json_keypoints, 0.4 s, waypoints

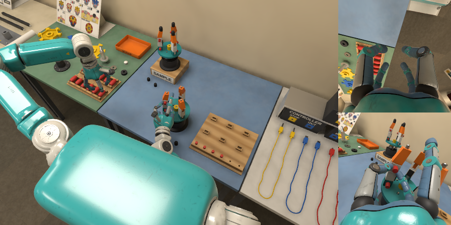R 423 96 171, 93 37 1, 34 -85 -41, 13, tips 0 -13 123, 79 0 121, 0 13 123, -75 0 122. L 367 388 224, 0 0 -100, -60 -80 0, 44, tips 0 29 123, 29 0 123, 0 -29 123, -29 0 123. Base. Camera -81 -173 932, 51 25 -82, 42 -91 -2
{"right": {"points": [311.0, 51.9, 170.0, 417.1, 109.7, 178.1, 428.1, 82.1, 164.5], "thumb": [0.0, -13.5, 122.7], "index": [79.4, 0.0, 120.7], "middle": [0.0, 12.6, 123.3], "ring": [-75.0, 0.0, 122.2]}, "left": {"points": [367.0, 387.2, 344.3, 348.1, 361.8, 224.2, 386.7, 413.3, 224.4], "thumb": [0.0, 28.8, 122.8], "index": [29.2, 0.0, 123.3], "middle": [0.0, -28.9, 122.8], "ring": [-28.8, 0.0, 122.8]}, "base": [0.0, 0.0, 0.000]}

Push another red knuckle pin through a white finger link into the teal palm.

{"right": {"points": [294.1, 17.0, 175.4, 389.6, 92.9, 177.8, 409.3, 55.8, 164.8], "thumb": [0.0, -18.5, 122.7], "index": [93.6, 0.0, 110.7], "middle": [0.0, 19.2, 123.3], "ring": [-93.4, 0.0, 111.2]}, "left": {"points": [366.9, 387.4, 344.8, 348.0, 361.9, 224.7, 386.6, 413.5, 225.0], "thumb": [0.0, 28.9, 122.8], "index": [28.9, 0.0, 123.1], "middle": [0.0, -29.0, 122.7], "ring": [-28.9, 0.0, 122.7]}, "base": [-0.2, 0.0, 0.001]}
